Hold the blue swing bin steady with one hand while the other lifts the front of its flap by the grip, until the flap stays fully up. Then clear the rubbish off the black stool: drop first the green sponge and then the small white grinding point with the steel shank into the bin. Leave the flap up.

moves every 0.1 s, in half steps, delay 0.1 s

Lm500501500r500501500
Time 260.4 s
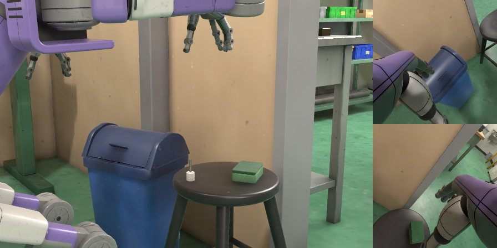C512 R513513563500600500580500560096t515488623i521606624m504606625r487607622e527482482 L399535600500600500420500440096t515512623i521394624m504394625r487393622e325511543

R491512510504498502500 L506510506502498496500t500494501i500506501m500506500r500506500
R479528525508498508500 L515526515507496490500t500489501i500511501m500512500r500512500
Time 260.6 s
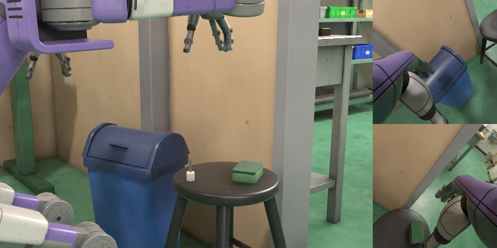C512 R513514563500600500580500560096t515488623i521606624m504606625r487607622e527482482 L399535601500600500420500440096t515512623i521395624m504394625r487394622e325511543

R466550542513496513500 L523544525511494485500t500488501i500512501m500512500r500512500
R457564556517494517500 L530556532515492479500t500487500i500512500m500512500r500512500
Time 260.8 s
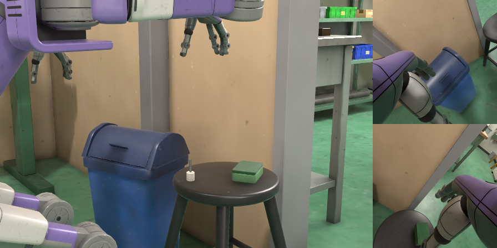C512 R510517567496600504579501561096t515488623i521606624m504606625r487607622e526484483 L401538603504600503421505438086t515504624i521403626m504403625r488402622e325512542

R449574561521494519500 L536564536519492475500t500488500i500511500m500512500r500512500
R449574563521494521500 L538564538519492475500t500488500i500511500m500512500r500512500
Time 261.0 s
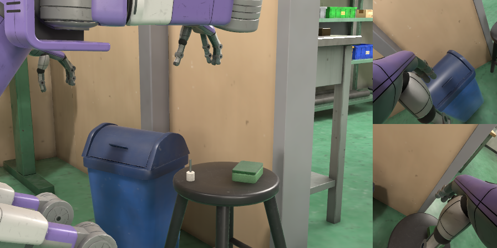C512 R504525573490599510577502563096t515488623i521606624m504606625r487607622e525489485 L405545606512599509424515437071t515496624i521411626m504410625r488409622e326516540

R449576563521494521500 L536566538519490475500t500488500i500511500m500512500r500512500
R449574563521494519500 L536566536519490475500t500499500i500500499m500501500r500505500
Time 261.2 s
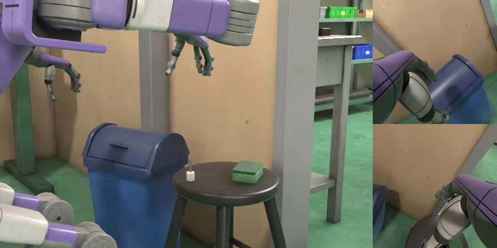C512 R499532580482597517576503565096t515488623i521606624m504606625r487607622e523496488 L409551611520597516428526436057t515489624i521417626m504417625r488417622e329522538

R447576563523494519500 L538568536519490475500t500489499i500506499m500503499r500505500
R448576565523494519500 L538568538519492475500t500499500i500503500m500503500
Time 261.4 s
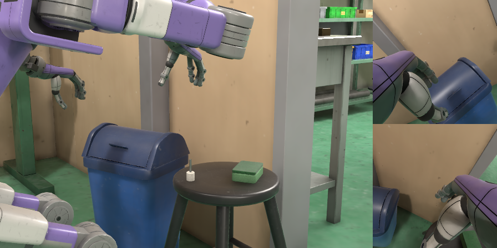C512 R493540587475594523574503567096t515488623i521606624m504606625r487607622e520502490 L414558615528593523433537435052t515486624i521419625m504420625r488421622e332529535

R451576563523494519500 L538566536519492475500t500497500i500505500m500505500r500504500
R449578563523494521500 L538568536519490475500t500499500i500503500m500504500
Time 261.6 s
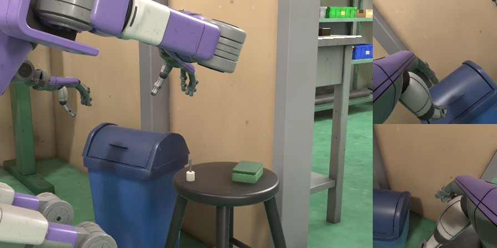C512 R487548594468590530572503569096t515488623i521606624m504606625r487607622e517509493 L418565619536589530438546436044t515482624i521423625m504422625r488423622e337535533

R449578563521494521500 L540568538517490475500t501487498i500506499
R448576565521494519500 L540570538517492475500t502472493i500514497m500506498
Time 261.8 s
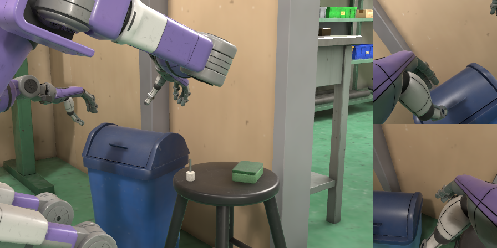C512 R482556601460585535570504571096t515488623i521606624m504606625r487607622e512516495 L422572623542583537445556438042t515481624i521425625m504425625r488425622e342541533

R449580563523494519500e440542531 L540572540517492475500t500497500i500502500m500502500
R451580559521496519500e436536533 L538572540515490479500t499511502i500495502m500500501
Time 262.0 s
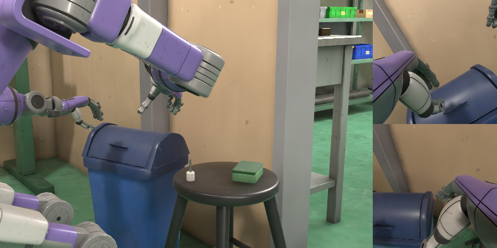C512 R476564608453579540568503573096t515488623i521606624m504606625r487607622e506521498 L427579627549576543453564440019t516465621i521433623m504428624r488425622e344543536

R461586550517496515500 L536568540513492485500i500492502
R470600538513498511500 L538568540509496488500
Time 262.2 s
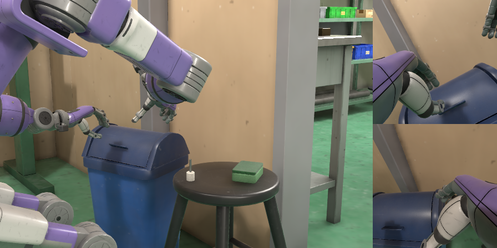C512 R470572614447573544567503574096t515488623i521606624m504606625r487607622e500524501 L431586632552570549460571442033t515476624i521428625m504427625r488425622e346543545

R483592523510500507500 L534558534506498492500
R496566508 L525540523
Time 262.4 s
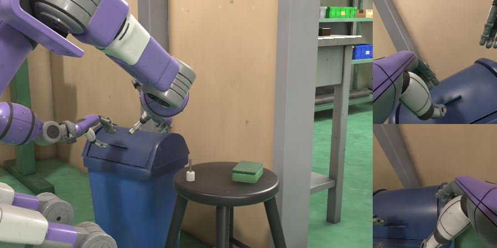C512 R467582618444569547566502575096t515488623i521606624m504606625r487607622e491528505 L435593636555566551463574444039t515480624i521426625m504426625r488425622e352544552

R502538502 L515522513
L506508506
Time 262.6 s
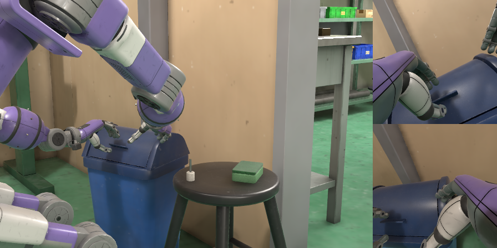C512 R467588618444568548566502575096t515488623i521606624m504606625r487607622e486530507 L438597638555565552464575445039t515481624i521426625m504426625r488425622e356546556

R500504500
hold
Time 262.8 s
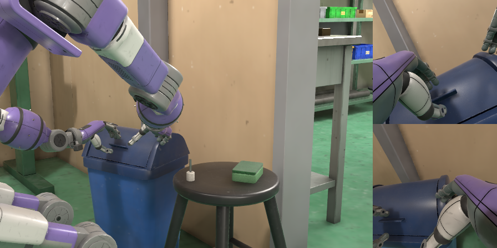C512 R467589618444568548566501575096t515488623i521606624m504606625r487607622e484530507 L438597639555565552464575444039t515481624i521426625m504426625r488425622e358546557

hold
R500504500
